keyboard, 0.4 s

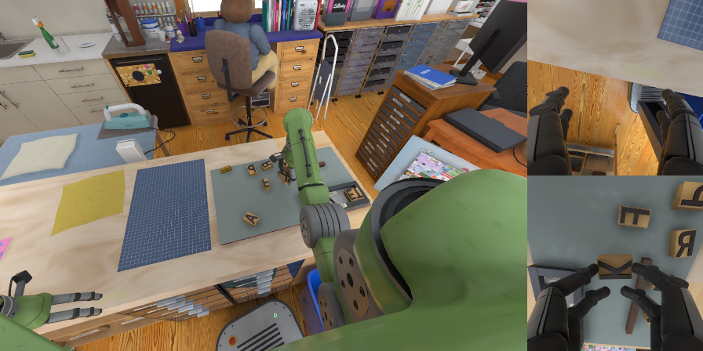R 105 616 497, 0 100 0, -40 0 92, 45, tips 18 -30 147, 18 31 147, -18 15 143, -18 -16 143. L -498 607 27, 0 100 0, 90 0 44, 126, tips 18 74 147, 18 -74 147, -18 -74 147, -18 74 147. Base. Head -26 51. Camera 697, 0 78 62, 100 0 0

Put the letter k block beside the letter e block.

R> r1 x15 B 0 0 -0.2
